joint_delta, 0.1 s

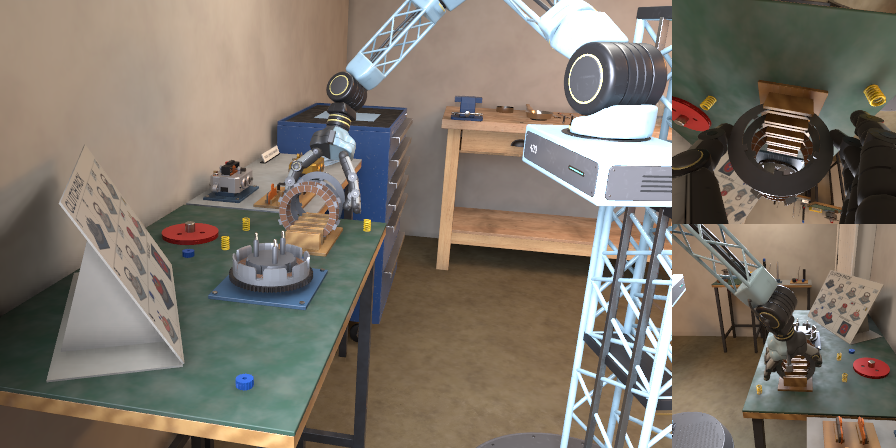R joints 75 57 41 104 -9 36 153, 592 -343 943, 24 42 -88, -96 24 -15, 126, tips 0 -78 176, 30 95 176, 0 71 178, -30 95 177. Torso joints 629. Base. Camera 664 1191 1353, -7 -95 -30, -100 6 3

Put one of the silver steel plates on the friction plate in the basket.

R498505496499501495501483t500516502i500500500m500475502r500500500 B500500500
